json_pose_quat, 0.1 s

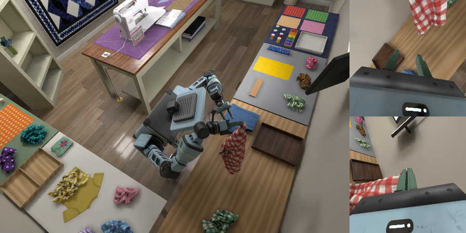R 570 -27 680, 73 67 -11, 35 -24 90, 3. L 472 232 304, 75 -43 -50, -66 -43 -61, 45. Base. Camera 609 -642 1576, -34 46 -82, 87 49 -8
{"right": {"position": [0.570, -0.027, 0.680], "rotation": [0.132, 0.439, 0.601, 0.655], "gripper": 0.003}, "left": {"position": [0.472, 0.232, 0.304], "rotation": [0.065, -0.687, 0.528, -0.494], "gripper": 0.045}, "base": [0.000, 0.000, 0.000]}

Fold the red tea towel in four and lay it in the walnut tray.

{"right": {"position": [0.571, -0.021, 0.683], "rotation": [0.134, 0.436, 0.599, 0.658], "gripper": 0.000}}
